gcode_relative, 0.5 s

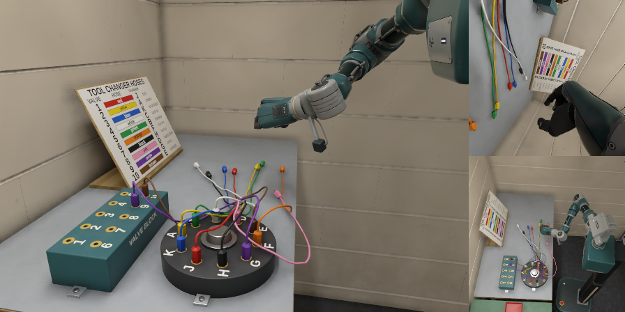R 424 -306 190, 34 -84 -41, 91 40 -6, 17, tips 15 25 124, 15 69 126, 6 44 74, -10 40 66, -22 39 60. Base. Camera 223 578 404, 31 -90 -32, -95 -32 1

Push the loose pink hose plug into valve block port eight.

G91 G1 X13.0 Y-24.6 Z-63.4 A-2.9 B-0.4 C2.0 S16.9
